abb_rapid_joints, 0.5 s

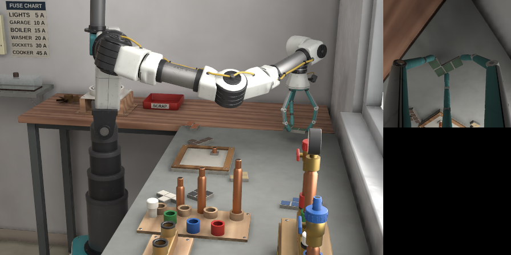R joints 76 25 -51 61 -121 107 -60, 689 -166 54, 1 0 -100, -9 -100 0, 67, tips 0 -44 200, 39 23 200, -26 14 200. Torso joints 316. Base. Camera -22 -1926 645, 17 94 -30, 98 -18 0
MoveAbsJ [76.2,25.3,-51.1,60.8,-120.9,107.2,-59.8], vmax, fine, tool0;
g_MoveTo 67.2;
Set_thumb [0.0,-44.1,199.9];
Set_index [39.5,23.3,199.9];
Set_middle [-26.3,14.4,200.2];
Set_torso [316.1];
Set_base [0.0,0.0,0.0];

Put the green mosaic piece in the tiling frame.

MoveAbsJ [77.8,42.1,-63.3,86.0,-103.6,104.5,6.8], vmax, fine, tool0;
g_MoveTo 52.6;
Set_thumb [0.0,-39.5,199.5];
Set_index [33.7,20.3,200.1];
Set_middle [-20.2,9.7,198.5];
